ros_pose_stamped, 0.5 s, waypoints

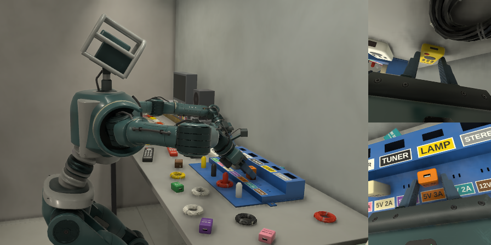R 490 -257 45, 71 -1 -71, -1 -100 0, 48. L 641 209 16, 15 -71 -68, 98 21 0, 39. Base. Camera -131 -1352 463, 32 93 -19, 95 -32 2
right_pose: {position: {x: 0.4902, y: -0.2574, z: 0.0450}, orientation: {x: 0.924, y: -0.005, z: 0.383, w: 0.004}}
right_gripper: {position: 0.0479}
left_pose: {position: {x: 0.6412, y: 0.2090, z: 0.0159}, orientation: {x: 0.577, y: 0.713, z: -0.250, w: 0.309}}
left_gripper: {position: 0.0391}
base: {forward: 0.0000, left: 0.0000, turn_left: 0.000}

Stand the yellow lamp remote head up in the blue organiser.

right_pose: {position: {x: 0.4791, y: -0.2473, z: 0.0935}, orientation: {x: 0.932, y: -0.080, z: 0.353, w: 0.031}}
left_pose: {position: {x: 0.6337, y: 0.2095, z: 0.0459}, orientation: {x: 0.660, y: 0.682, z: -0.217, w: 0.227}}
left_gripper: {position: 0.0297}
base: {forward: -0.0002, left: 0.0000, turn_left: 0.000}
